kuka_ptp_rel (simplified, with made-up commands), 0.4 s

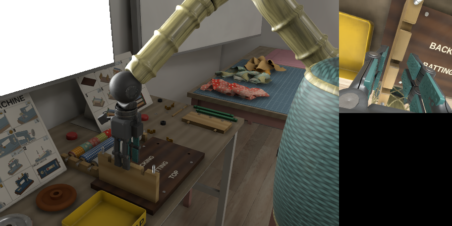R joints 140 -14 48 99 -31 -48 62, 573 265 875, 1 -2 -100, 11 -99 2, 36. Torso joints 500. Base. Camera 19 851 1394, 52 -75 -41, -81 -58 4

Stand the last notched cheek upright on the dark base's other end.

PTP_REL {A1 2.31, A2 6.13, A3 -1.74, A4 5.61, A5 -1.53, A6 0.48, A7 -1.60}
GRIP(41.9)
